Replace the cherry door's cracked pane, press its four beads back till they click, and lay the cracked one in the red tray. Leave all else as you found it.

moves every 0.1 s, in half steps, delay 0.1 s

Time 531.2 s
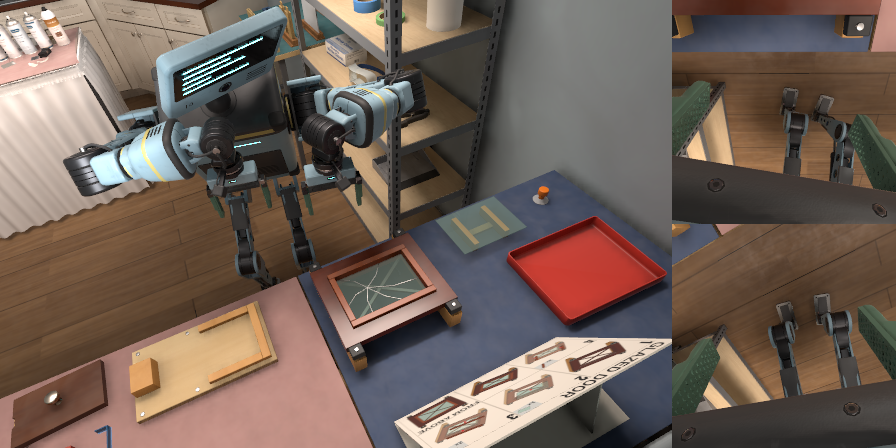C547 R422676427500600500402499482110e345635424 L478679425500600500402500482110e527638483

hold
R500496500e503506496 L500494500e503508496
R500482500e505512493 L500482500e504516488
R500468500498500500500e507506493 L500470500e502514486
R500456500e511498496 L500456500498500500500e501508484
R500448502e512490498 L500448502e496496485
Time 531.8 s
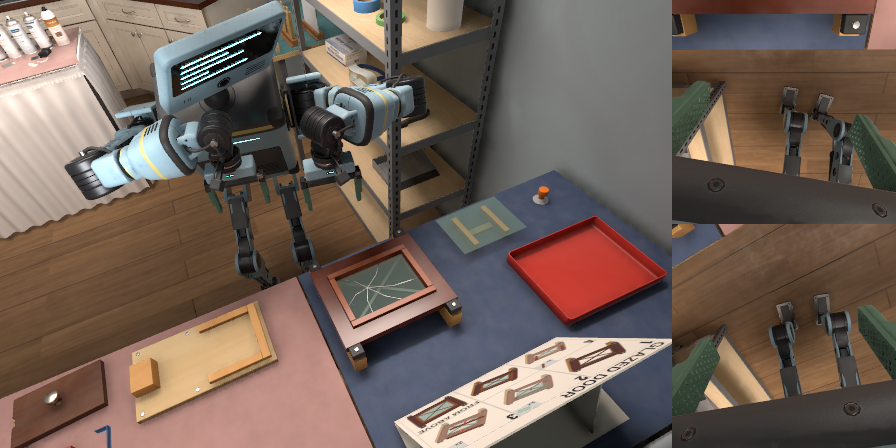C547 R421672427500600499402499482110e346636423 L478675425500600499402500482110e527640481

R502454502e508482501 L500454500e496488489
R500462500e506480501 L500462500e495484491
R500460500e506476503 L500460500e495480493
R500460500e506474503 L498458500e495478495
R500456500e505474505 L500456500e493476493
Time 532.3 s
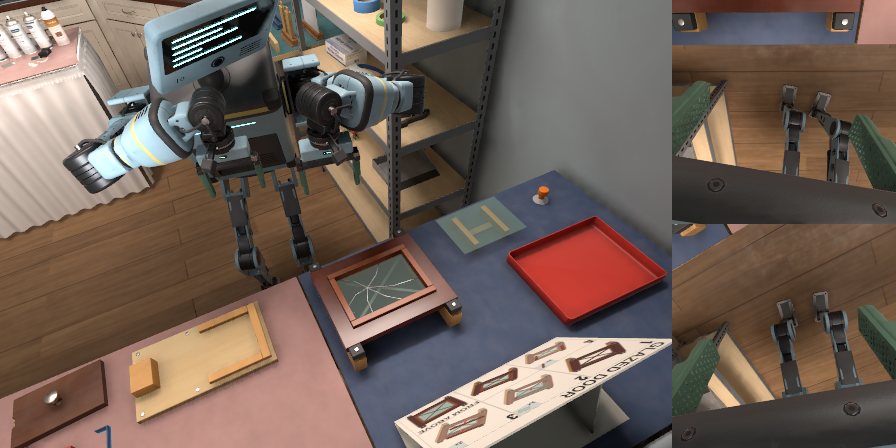C547 R421658427499600499402499482110e349631423 L478660426500600499402500482110e526637479

R500456500498500500500e505472505 L500456500e493476495
R500458500e507474507 L500460500e492480497
R500466498500500500500e507482507 L500468500e492480497
R500480498502500500500e505492505 L500482498e493480503
R500498498502500500500e508510501 L500498498502500500500
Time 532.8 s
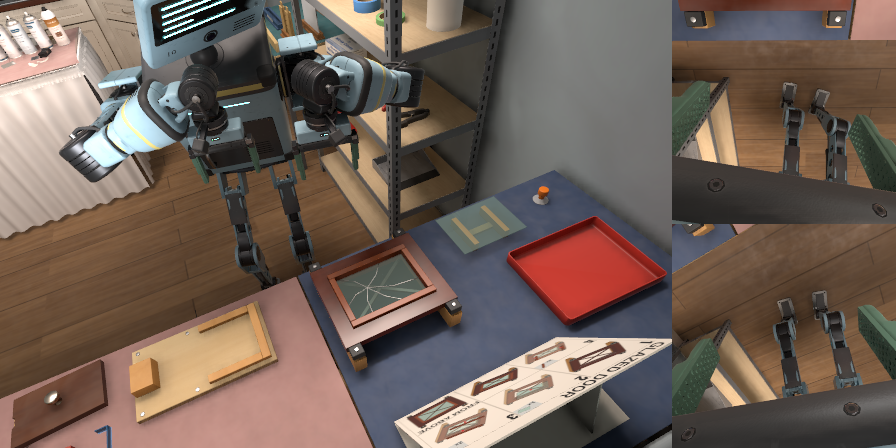C547 R421647427500600498402499482110e350624425 L478650426500600499402500482110e524631477

hold
L500504500
R502492500
hold
hold
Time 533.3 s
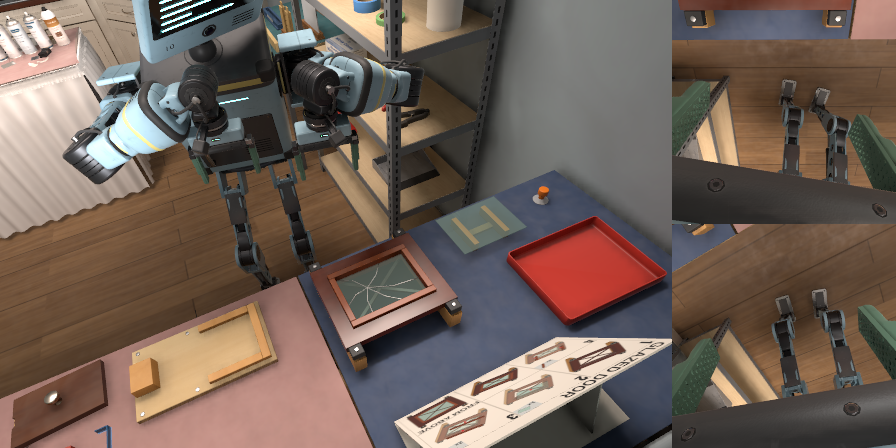C547 R421648426499600499402499482110e351625425 L478650425500600500402500482110e524630477

B504503500
B510510500
B517517500
B524522500
B529527501
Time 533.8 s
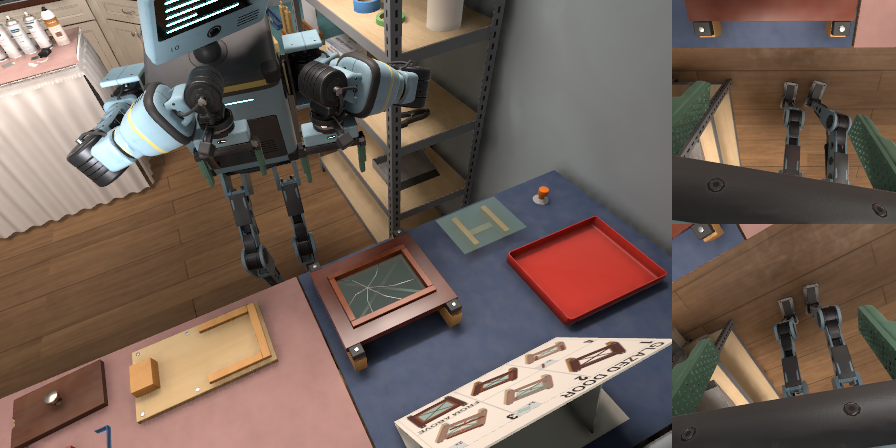C547 R427648423500600499402500482110e356625422 L483650421500600499402500482110e528630474

B532531501
B535533500
B536533500
B535532501
B533531501
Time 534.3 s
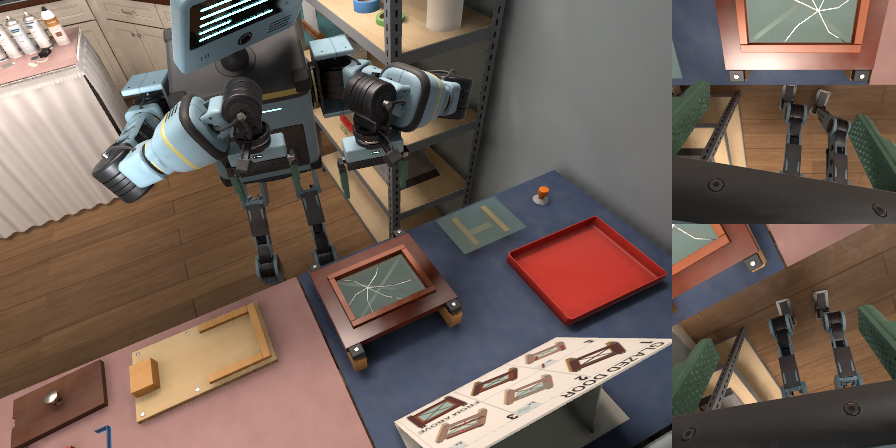C547 R449648407499600499402499482110e376625407 L505650406500600500402500482110e548630460

B529528500
B524523500
B518517500
B512511500
hold
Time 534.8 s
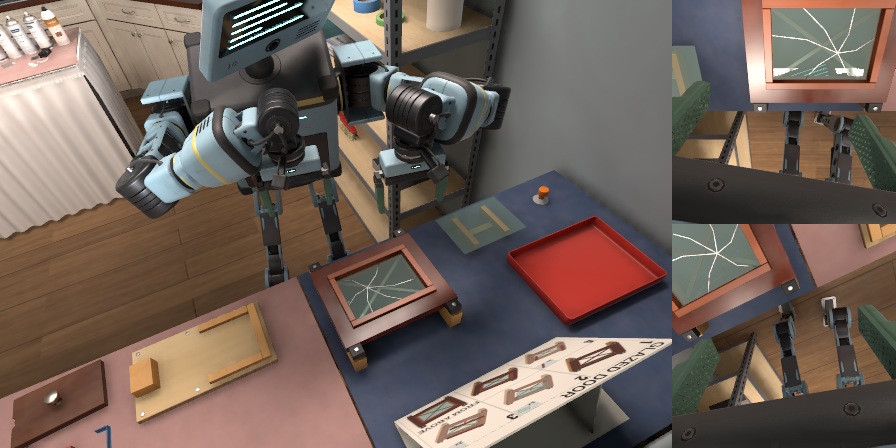C547 R464648396499600499402499482110e393625395 L520650395499600500402499482110e565630448

hold
hold
hold
hold
hold
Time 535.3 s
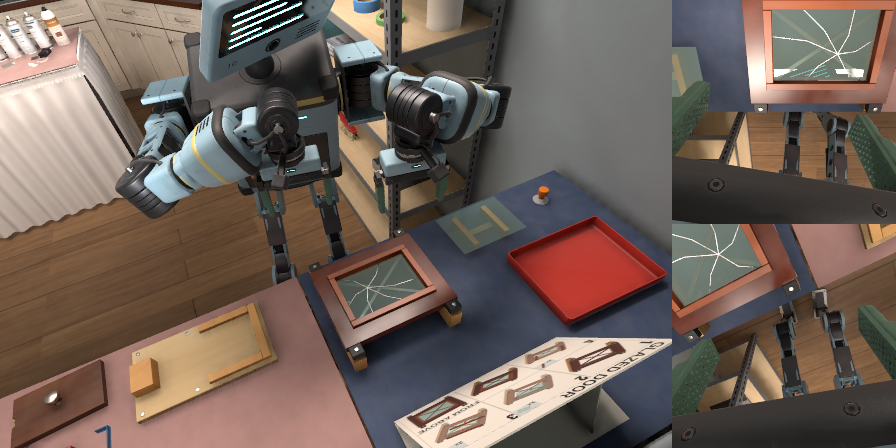C547 R464648396500600499402499482110e394625394 L520650395500600499402500482110e566630447

hold
hold
hold
hold
hold
L502510500500498500500
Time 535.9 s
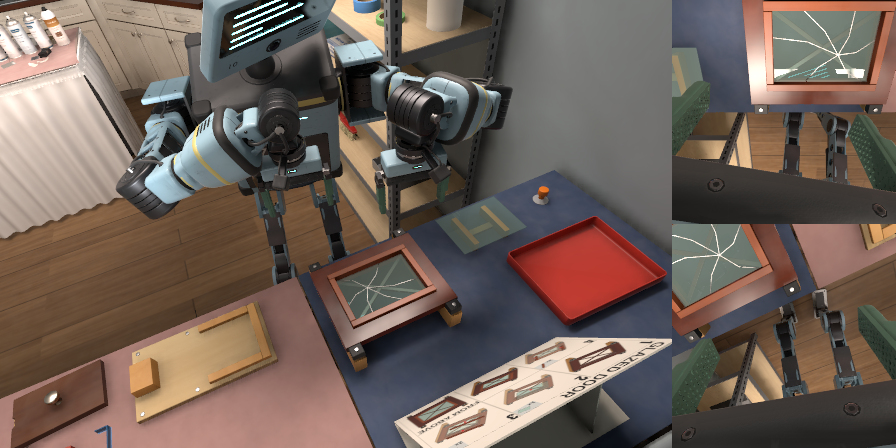C547 R464648396499600499402499482110e394625394 L520650395500600500402500482110e566630447

L506536499500492500500
L510570500500486500500
L516598503500482500500
L516612511500480500500
L515612519500480500500
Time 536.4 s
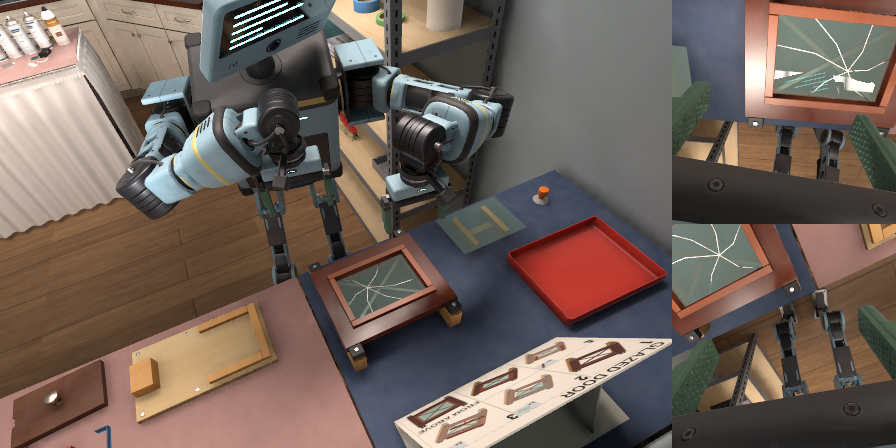C547 R464648396500600499402499482110e394625394 L523668395500600500404500471110e569637450

L511598522500484500500
L507572519500488500500
L504540513
L501514504500498500500
hold
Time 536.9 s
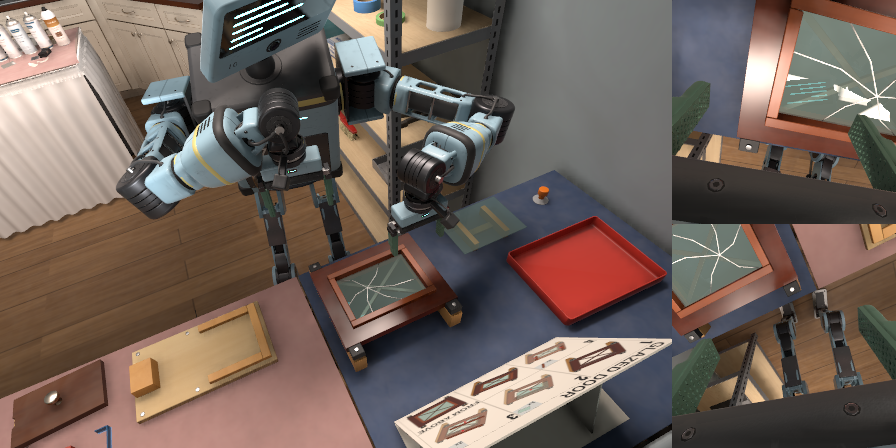C547 R464648396500600499402499482110e394625394 L525687399500600500408500460110e574647458

hold
L500538500500500500460
R494502501 L500580500500500500460
R464508500e454486495 L502594500500500500460
R429512500e410464495 L502584498500500500460
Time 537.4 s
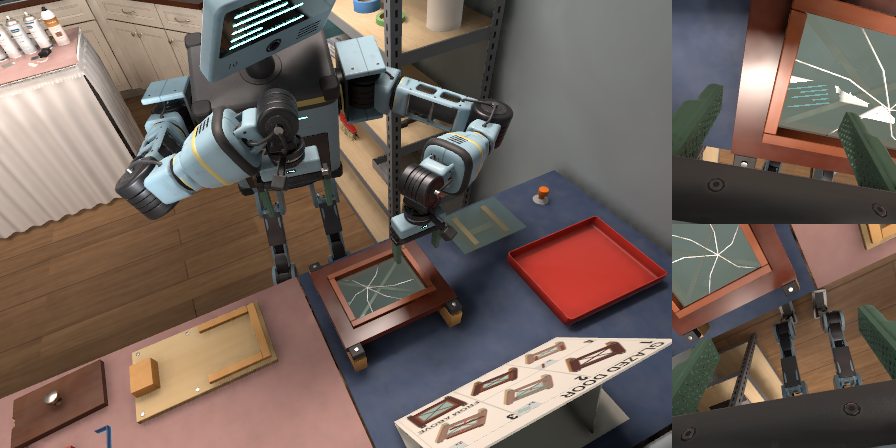C547 R463648396499600499402499482110e393625394 L525699399500600500408500460085e574651459

R406514503e386456502 L500564500500500500460
R400516506e383456511 L498542502500500500460
R400518504e388466518 L500522502500500500460
R402516504e393486523 L500506498498500500466
R402518504e401506522 L500502500
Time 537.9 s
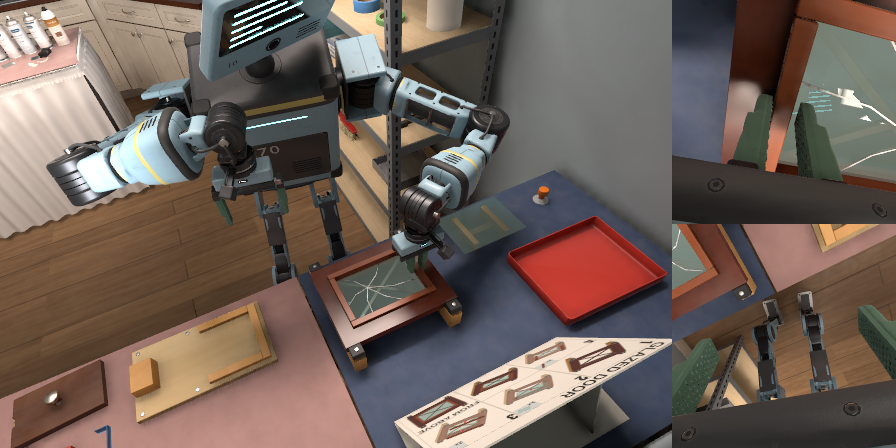C547 R437652396500600498402500482110e365615396 L526711399500600500409500460015e573656460

R400518502
R400514502
R402518504
R402518502
R402516502
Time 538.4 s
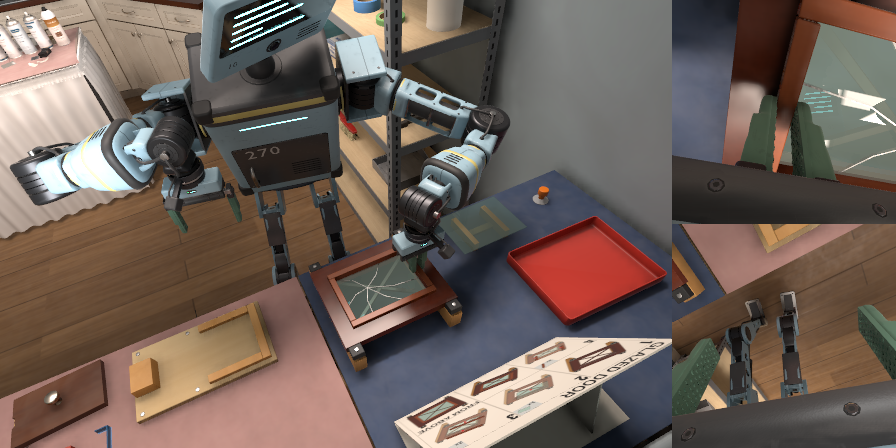C547 R410658397500600499402500482110e337620404 L526711399500600500409500460013e573656460

R400518502
R402518502
R411516502e430516568
R423514501e445514562
R453506500
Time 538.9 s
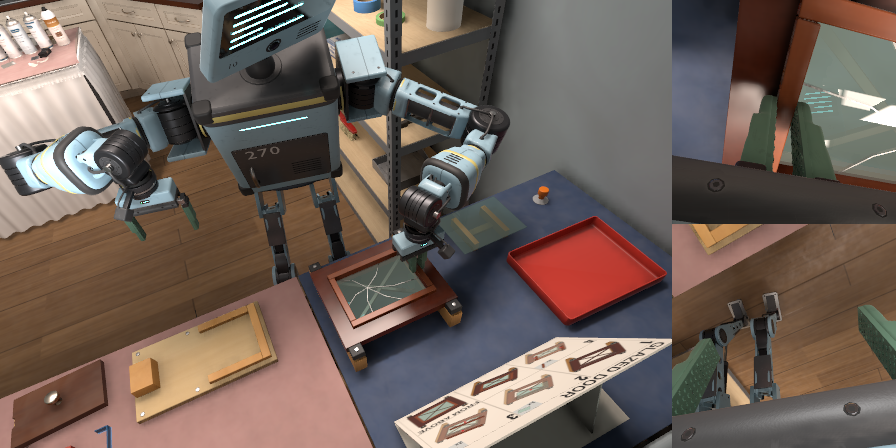C547 R384662398500600499402500482110e314628421 L526711399500600500409500460013e573656460

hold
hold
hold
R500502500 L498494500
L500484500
